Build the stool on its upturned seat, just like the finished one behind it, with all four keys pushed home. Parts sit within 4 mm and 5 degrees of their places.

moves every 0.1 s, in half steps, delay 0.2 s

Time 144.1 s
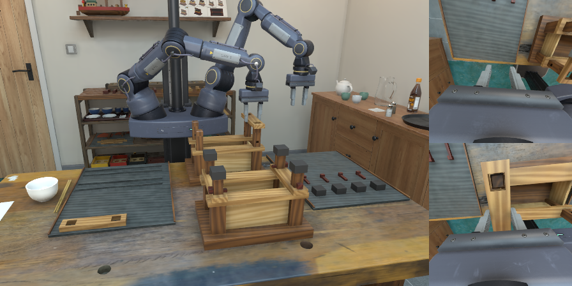C519 R538588557499600500402499483043e462511558 L590574577500600500402500482040e539475621

hold
hold
hold
R498516502
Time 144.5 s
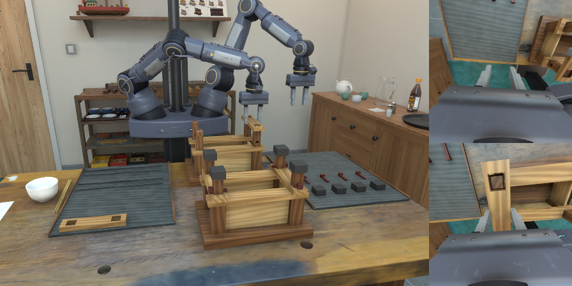C519 R538589557499600500402499483043e462511558 L589574577500600500402500482040e539475621

R498534502
R498550502
R498554502e509528489
R496552502
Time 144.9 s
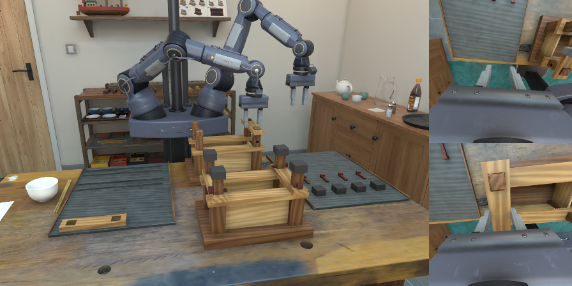C519 R538594557499600500402499483043e463513557 L590574577500600500402500482040e539475621

R498546502
R498532502
R498518502
R498506502
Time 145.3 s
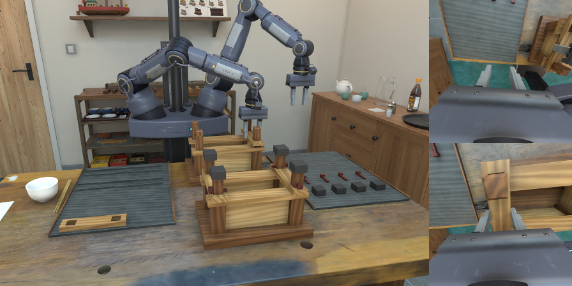C519 R538605557499600500402499483043e465518556 L590575577500600500402500482040e539475621

hold
hold
R498498502
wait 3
R498498502500500500513
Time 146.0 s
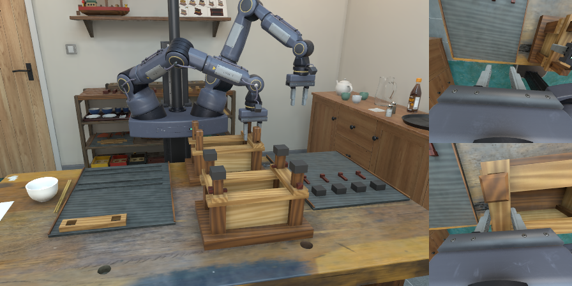C519 R538607557499600500402499483043e466519556 L590575577500600500402500482040e539475621

hold
hold
hold
R498492502
R498476502
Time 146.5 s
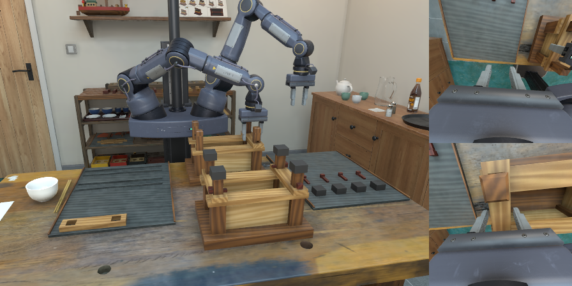C519 R538607557499600500402499483056e466519556 L590574577500600500402500482040e539475621

R498452502
R498422502
R490404495500502498492
R473400482502508500500
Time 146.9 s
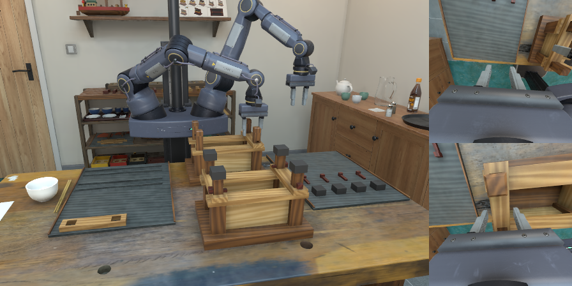C519 R538600557499600500402499483056e465517556 L590574577500600500402500482040e539475621

R448420466506516502500
R420452444508524501500e427466459
R401482431510528501500e412474447
R395492426510532503500e411478453
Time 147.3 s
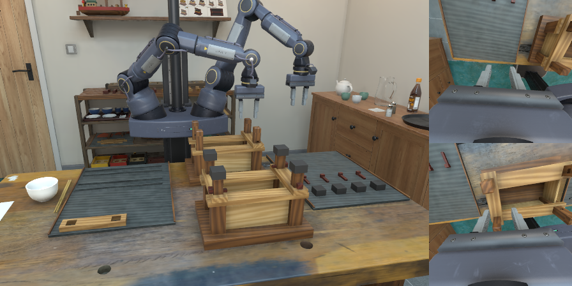C519 R528580550499600503400500493048e452505553 L590575577500600500402500482040e539475621

R397492428510532503500
R397494428508532503500
R399496428506530502500
R399496424506532504500
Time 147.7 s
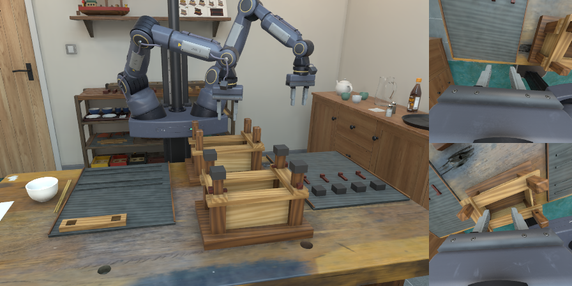C519 R506579533500599511402498517048e432499544 L589574577500600500402500482040e539475621

R397496422504534504500e429496483
R395496422502534504500
R397498422502532504500
R398502420502534504500
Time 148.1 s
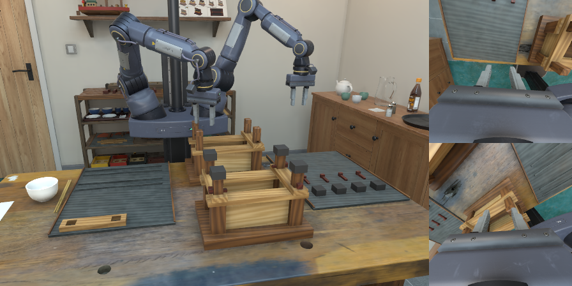C519 R484579516501599514409495541048e416497541 L589575577500600500402500482040e539475621

R401508423500534506500
R403516423498532506500e457512489
R401524423496534504500e457518485
R403534425496534504500
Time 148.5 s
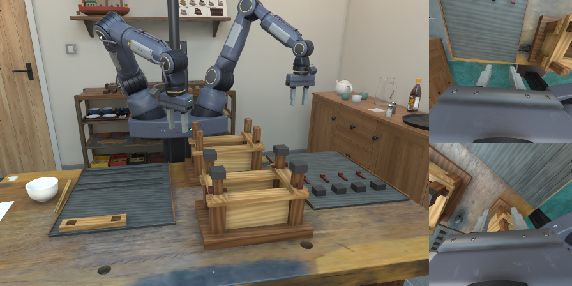C519 R463581499501599514422492562048e406498540 L590574577500600500402500482040e539475621

R407542425496532504500
R411552425494532504500
R411560427494532504500
R417564430494530502500
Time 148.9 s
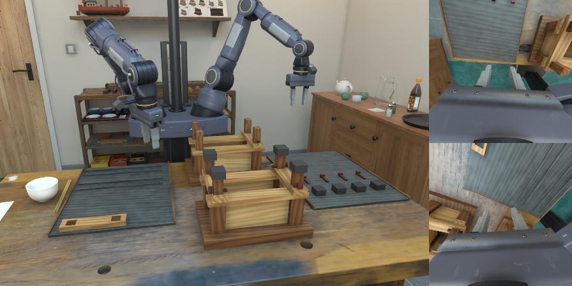C519 R445588484501599511438492578048e400502537 L589574577500600500402500482040e539475621

R419568432492528501500
R419568432492530503500e480560470
R417568432492530503500
R419566432492530501500
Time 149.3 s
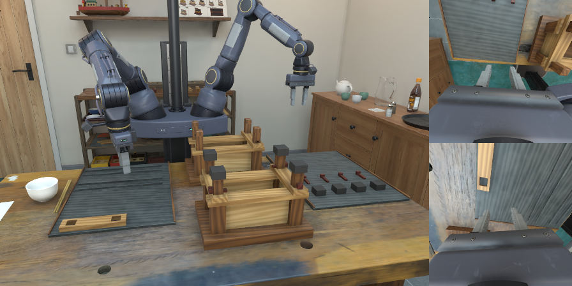C519 R425605466501600506461495592048e395516529 L589574577500600500402500482040e539475621

R428564439494526502500
R445564454494520502500
R466556471496512502500
R483546487498506502500
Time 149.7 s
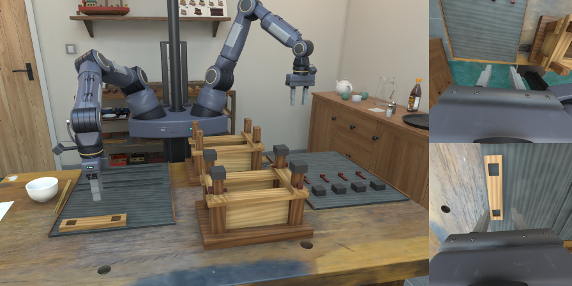C519 R409620453501600501479499598048e393532524 L589574577500600500402500482040e539475621

R494534496
R498516500
R500502502498500500500
hold
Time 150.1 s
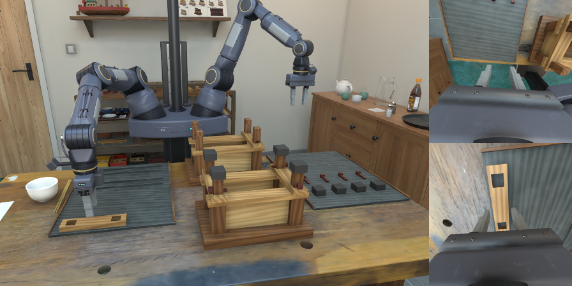C519 R407627451500600501482499598048e394538522 L589574577500600500402500482040e539475621

hold
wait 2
R502498502
hold
hold
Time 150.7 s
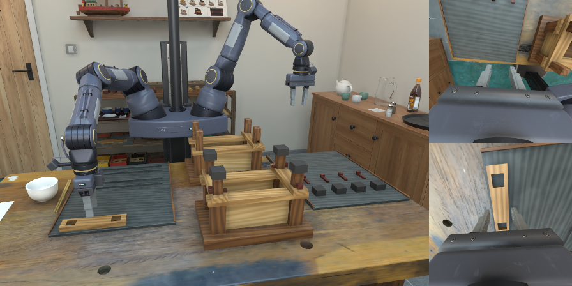C519 R407627451500600500482500598048e394538522 L589574577500600500402500482040e539475621

hold
R500512502
R500526502
R500536502
R500538502
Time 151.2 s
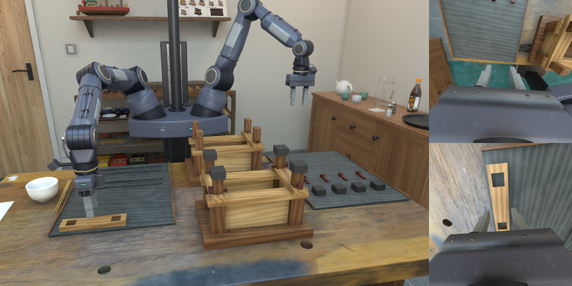C519 R408629451500600500482500598048e394540522 L589574577500600500402500482040e539475621

R500536502
R500526502
R500514502
hold
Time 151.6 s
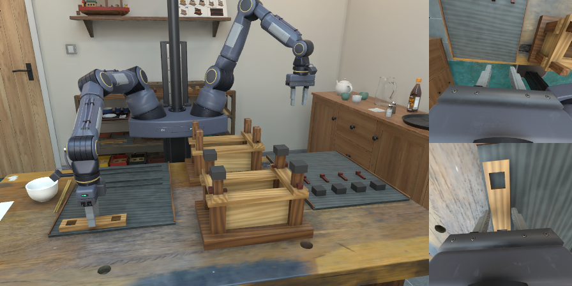C519 R408637451500600500482500598048e395546521 L589574577500600500402500482040e539475621

hold
R500498502500500500460
R500498502500500500460
R500498504500500500460
R498498502500500500460
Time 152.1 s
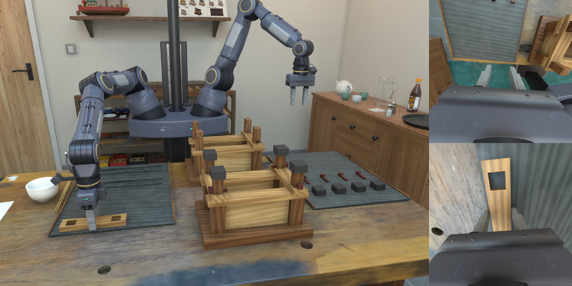C519 R408638451500600500482500598048e396546521 L589574577500600500402500482040e539475621

R498498502500500500490
R500498502500500500490
R500498502500500500490
hold
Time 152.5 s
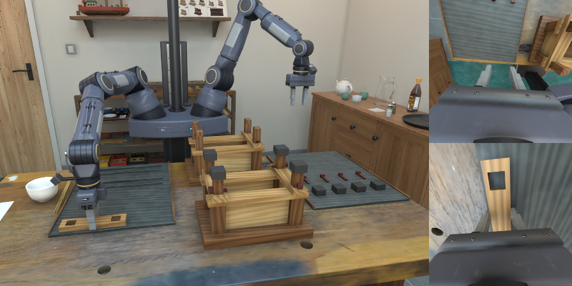C519 R408638451500600500482500598043e396546521 L589574577500600500402500482040e539475621

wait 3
R500480502
R500460504
R505434508
R513418515500496500500e487438511
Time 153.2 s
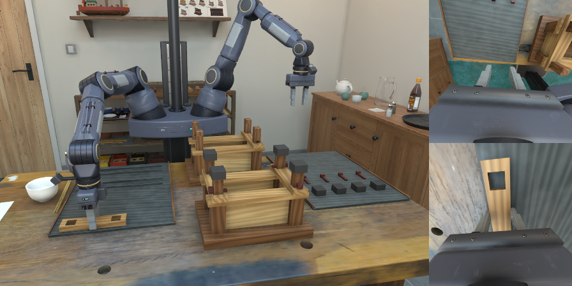C519 R408637451500600500482500598043e396545521 L589574577500600500402500482040e539475621

R524406528500492500500
R539400543502490498500
R550400554502488498500
R556402560502486500500
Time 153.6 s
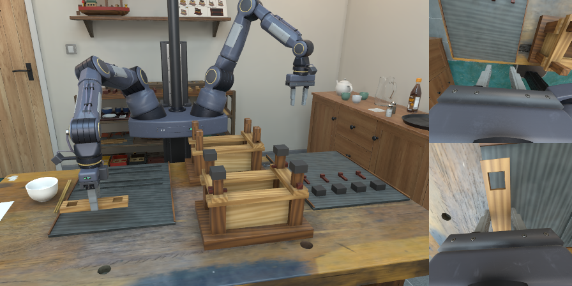C519 R411620454500600500479500598043e393530524 L589574577500600500402500482040e539475621

R561400565502484500500
R561402565502484500500
R561404565502484500500
R561408569502482500500e507444541
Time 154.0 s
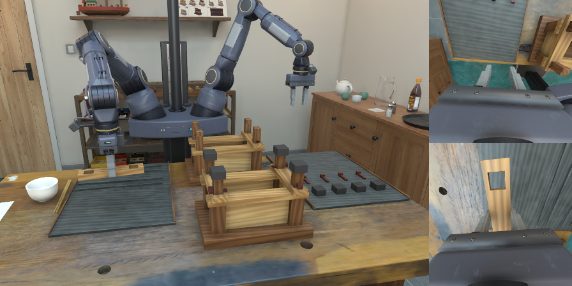C519 R423599467500600501469499595043e394510533 L589574577500600500402500482040e539475621

R567416575502476498500
R570430581502472498500
R576448590502466500500
R577466596502460500500
